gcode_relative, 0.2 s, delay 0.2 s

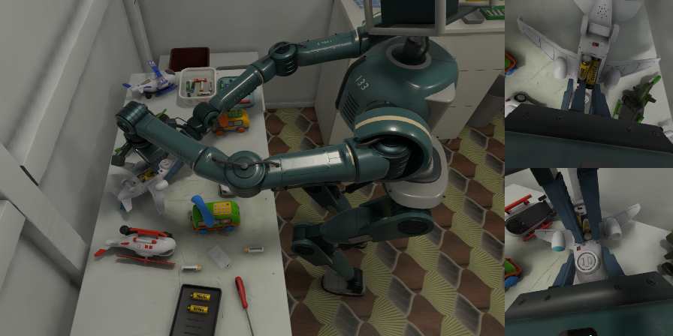R 622 230 794, 47 71 -53, 86 -51 9, 46. L 636 247 836, 4 -10 -99, 86 -51 9, 13. Base. Camera 216 783 1614, 15 -60 -79, -97 -24 0

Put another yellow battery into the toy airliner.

T1 G91 G1 X0.0 Y0.0 Z0.0 A0.0 B0.0 C0.0 S36.8
T2 G91 G1 X0.5 Y0.0 Z0.0 A0.3 B0.3 C0.0 S28.0
